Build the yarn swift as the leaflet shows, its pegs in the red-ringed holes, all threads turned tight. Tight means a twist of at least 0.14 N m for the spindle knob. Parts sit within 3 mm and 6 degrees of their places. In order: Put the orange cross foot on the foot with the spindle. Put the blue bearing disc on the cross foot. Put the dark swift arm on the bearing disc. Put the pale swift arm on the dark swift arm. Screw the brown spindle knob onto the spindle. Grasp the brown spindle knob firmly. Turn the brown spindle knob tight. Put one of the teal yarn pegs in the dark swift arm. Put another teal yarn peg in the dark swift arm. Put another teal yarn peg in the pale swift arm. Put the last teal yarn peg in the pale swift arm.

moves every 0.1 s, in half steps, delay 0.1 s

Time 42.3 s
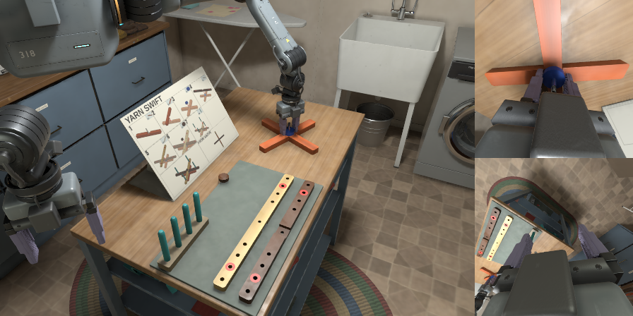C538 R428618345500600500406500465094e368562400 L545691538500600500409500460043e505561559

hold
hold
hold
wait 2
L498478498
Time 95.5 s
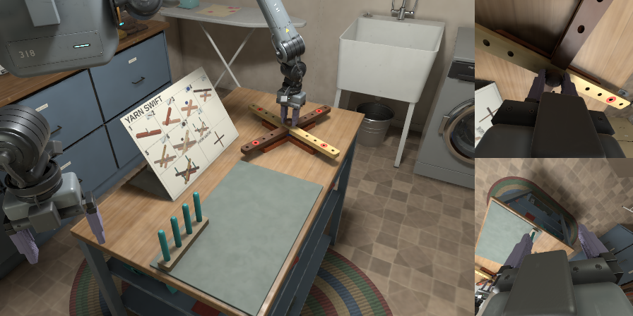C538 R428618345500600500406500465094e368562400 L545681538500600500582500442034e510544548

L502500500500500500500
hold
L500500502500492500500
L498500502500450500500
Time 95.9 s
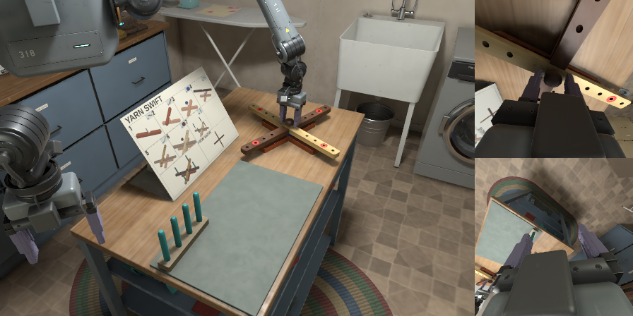C538 R428618345500600500406500465094e368562400 L546681538500600500582500443047e510544548

L500500500500406500500
L500500498500388498500
L500500500500386500500
L500500500500384500500e493506516
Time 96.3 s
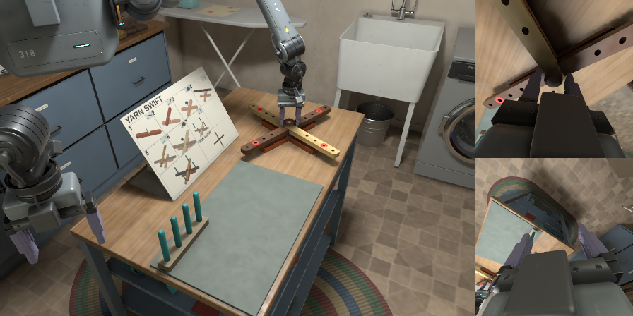C538 R428618345500600500406500465094e368562400 L545681538500600500600500508047e509545549

L500500500500384500500
L500500500500384500500
L500500502502384500500
L500498500500384500500e493508516
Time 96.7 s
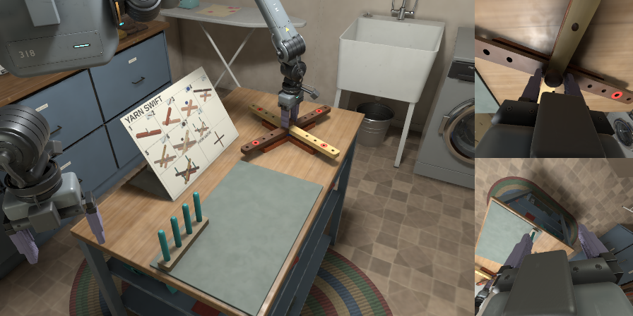C538 R428618345500600500406500465094e368562400 L545681538500600500557500582047e508546552

L500500500500384500500
L502500500500384500500
L500500500500384500500
L500500500502384500500e491512517
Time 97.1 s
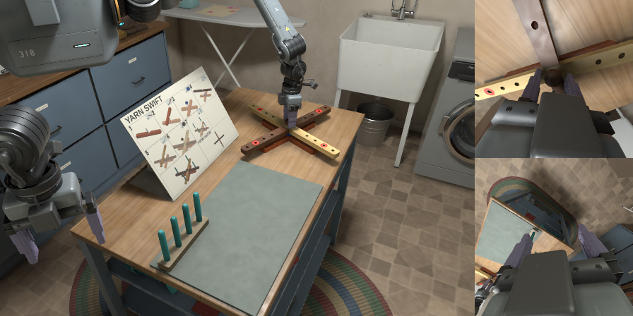C538 R428618345500600500406500465094e368562400 L546681538500600499472501596047e507548555

L500500500502384500500
L500500498500386500500
L498500502500384500500
L500500500500384500500
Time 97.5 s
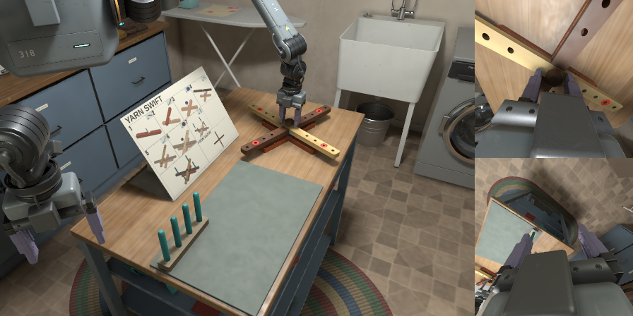C538 R428618345500600500406500465094e368562400 L545681538500600500408500539047e505550558

L500500500500386500500e491516515
L500500500500384500500
L498500500500384500500
L500500500500384500500
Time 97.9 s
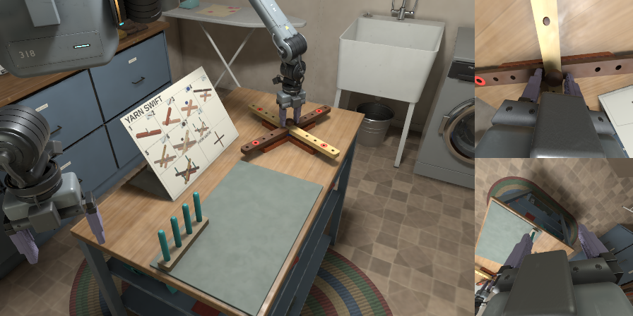C538 R428618345500600500406500465094e368562400 L545681538500600500412500453047e503553562

L500500500500384500500e489518517
L500500500500386500500
L500500500500384500500
L500500500500384500500e487524515
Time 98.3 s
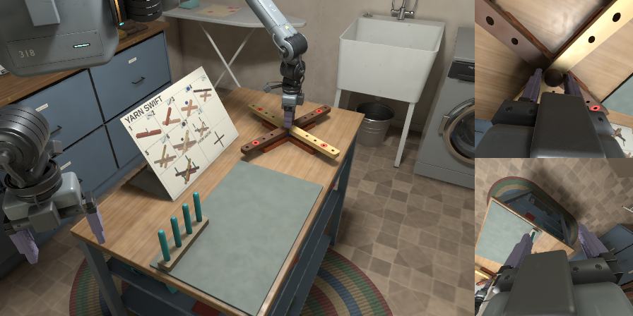C538 R428618345500600500406500465094e368562400 L545681538500600500480500402047e501557565

L500500500500392500460
L500502500500434500460
L500500500500478500460
L500500500
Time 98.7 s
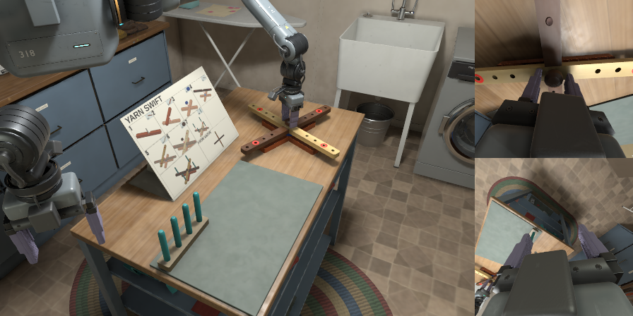C538 R428618345500600500406500465094e368562400 L545681538500600500541500409047e499561568

L500500500500500500460
L500500500500500500490
L500500500500500500490
L500500500500500500490
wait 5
L500500500500548500500
L500500500500598500500
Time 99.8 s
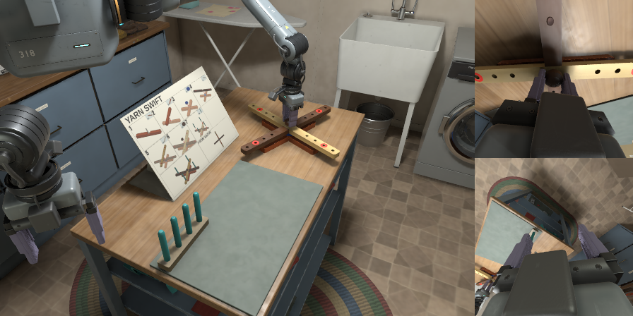C538 R428618345500600500406500465094e368562400 L545681538500600500542500409034e499561567

L500500500500614500500e511480487
L500500500500614500500
L500500500500616500500
L500500500500616500500e511486485
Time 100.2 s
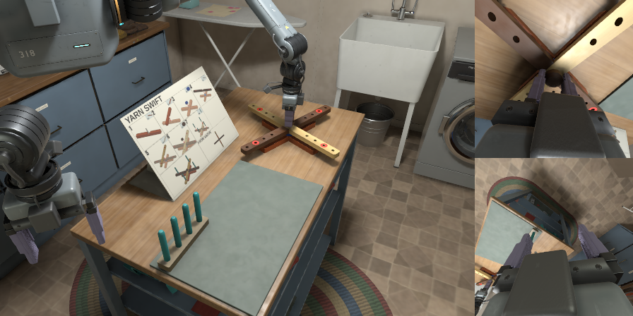C538 R428618345500600500406500465094e368562400 L545681538500600500464500407034e501556565

L500500500500616500500
L500500500500616500500
L500500500500616500500
L500500500500616500500e507490488
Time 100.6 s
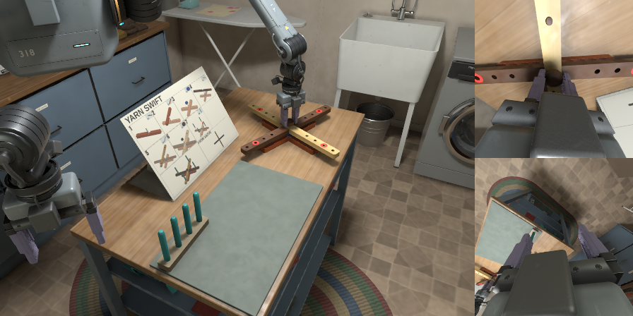C538 R428618345500600500406500465094e368562400 L545681538500600500405500469034e503552561

L500500500500614500500
L500500500500616500500
L500500500500616500500
L500500500500616500500e507494488
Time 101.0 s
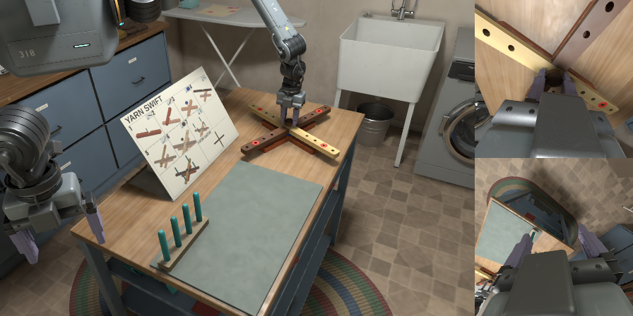C538 R428618345500600500406500465094e368562400 L545681538500600499416500554034e505550558

L500500500500614500500
L500500500500614500500
L500500500500616500500
L500500500500616500500
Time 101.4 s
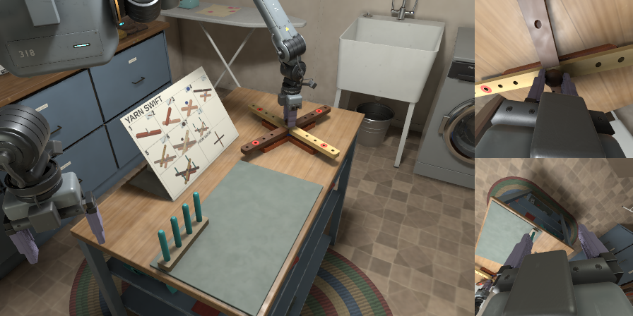C538 R428618345500600500406500465094e368562400 L545681538500600500488500599034e507548555

L500500500500614500500e505496490
L500500500500616500500
L500500500500616500500
L500500500500614500500
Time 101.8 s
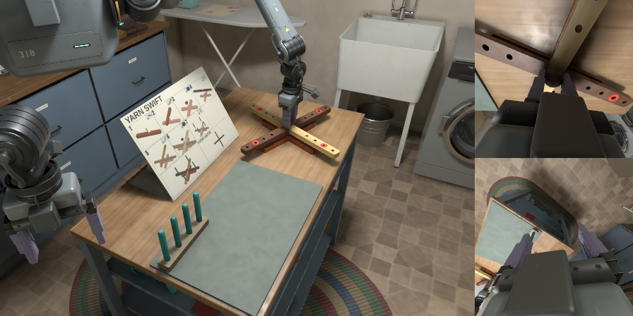C538 R428618345500600500406500465094e368562400 L545681538500600500569500572034e508546552

L500500500500616500500
L500500500500616500500e503494492
L500500500500616500500
L500500500500606500513
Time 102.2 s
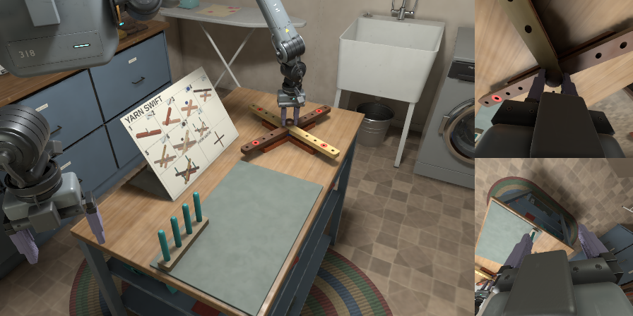C538 R428618345500600500406500465094e368562400 L545681538500600500600500492034e509545549

L500500500500566500500
hold
L500500500500504500500
hold
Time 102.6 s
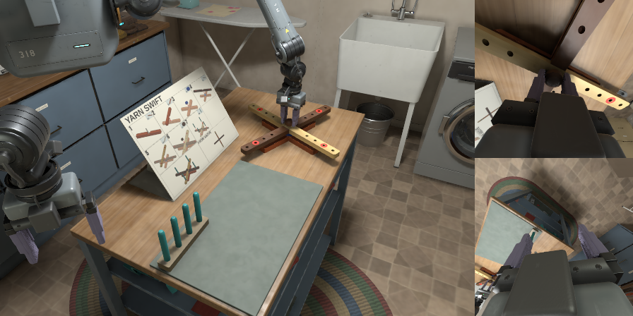C538 R428618345500600500406500465094e368562400 L545681538500600500583500444042e510544547

hold
L500500500500490500500
L500500500500450500500
L500500500500408500500
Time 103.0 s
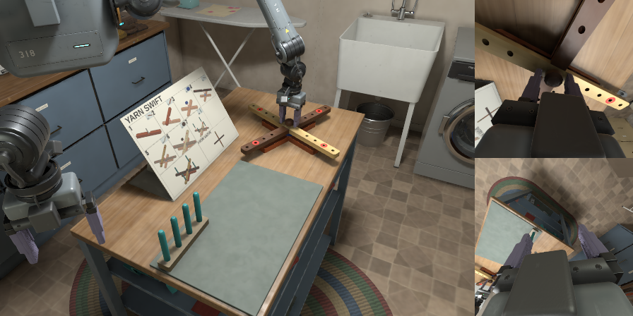C538 R428618345500600500406500465094e368562400 L545681538500600500584500446047e510544547

L500500500500388500500e493508518
L500500500500384500500
L502500500500384500500
L502500502500384500500
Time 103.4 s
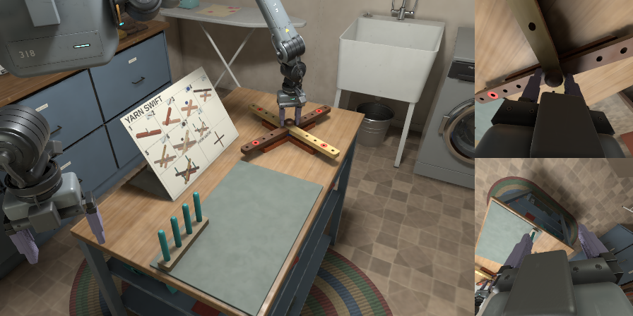C538 R428618345500600500406500465094e368562400 L545681538500600500598500521047e509546550

L500500500500384500500
L500500500502384500500e493508516
L500498500500384500500
L500500500500384500500
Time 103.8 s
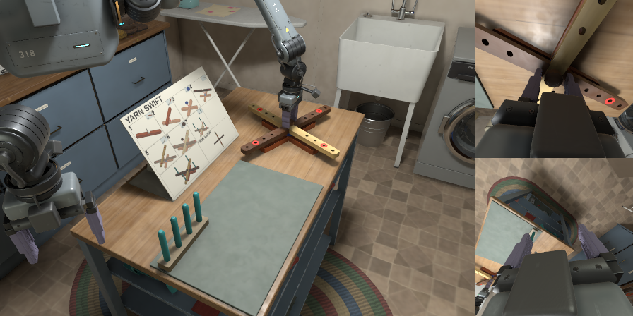C538 R428618345500600500406500465094e368562400 L545681538500600500545500589047e508547553

L500500502502384500500
L500500500500384500500
L500500500500386500500e491510517
L500500500500384500500
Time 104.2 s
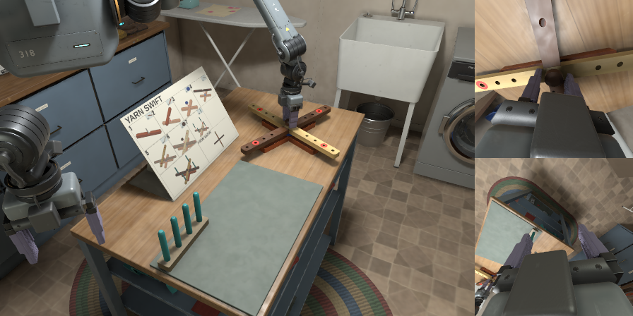C538 R428618345500600500406500465094e368562400 L545681538500600500459500591047e506548555

L500500498500384500500
L498500500500386500500
L498500500502384500500e491514515
L500500500500384500500
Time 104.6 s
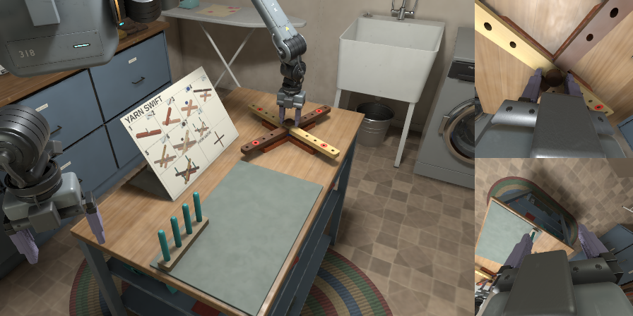C538 R428618345500600500406500465094e368562400 L545681538500600500404500527047e505551559

L500500500500384500500
L500500500500384500500
L500500498500384500500e491518515
L500500500500384500500
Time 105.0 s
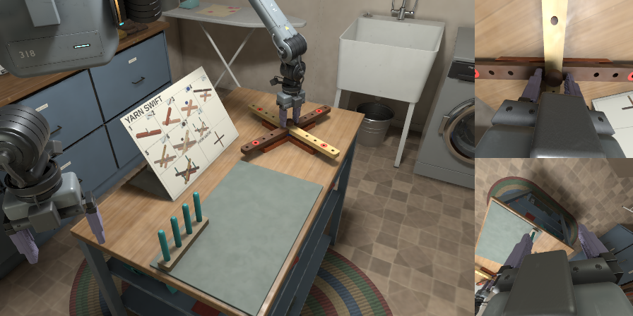C538 R428617345500600500406500465094e368562400 L545681538500600500419500442047e503554562

L500500500500384500500
L500500502500384500500
L502500500500386500500e489524517
L500500500500394500460
